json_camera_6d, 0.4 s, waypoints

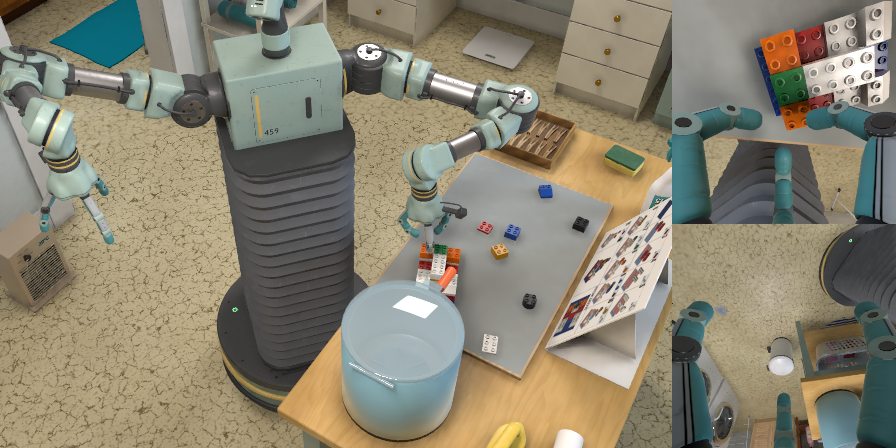R -512 -13 1516, 2 68 73, 96 -21 18, 142, tips 0 -82 147, 71 41 147, -71 41 147. L 223 37 1808, 13 72 69, 5 69 -73, 44, tips 0 31 133, 27 -16 133, -24 -15 132. Base. Camera 1426, -1 -69 -73
{"right": {"position": [-0.512, -0.013, 1.516], "rotation": [-0.275, -0.698, 0.661, 0.961, -0.212, 0.176], "gripper": 0.142, "thumb": [0.000, -0.082, 0.147], "index": [0.071, 0.041, 0.147], "middle": [-0.071, 0.041, 0.147]}, "left": {"position": [0.223, 0.037, 1.808], "rotation": [0.991, -0.126, -0.049, 0.051, 0.685, -0.727], "gripper": 0.044, "thumb": [0.000, 0.031, 0.133], "index": [0.027, -0.016, 0.133], "middle": [-0.024, -0.015, 0.132]}, "base": [0.000, 0.000, 0.000]}

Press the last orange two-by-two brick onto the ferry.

{"right": {"position": [-0.511, -0.013, 1.515], "rotation": [-0.275, -0.698, 0.661, 0.961, -0.211, 0.177], "gripper": 0.142, "thumb": [0.000, -0.082, 0.147], "index": [0.071, 0.041, 0.147], "middle": [-0.071, 0.041, 0.147]}, "left": {"position": [0.231, 0.032, 1.822], "rotation": [0.979, 0.145, -0.146, -0.205, 0.716, -0.667], "gripper": 0.045, "thumb": [0.000, 0.031, 0.133], "index": [0.027, -0.016, 0.134], "middle": [-0.025, -0.016, 0.132]}, "base": [0.000, 0.000, -0.001]}
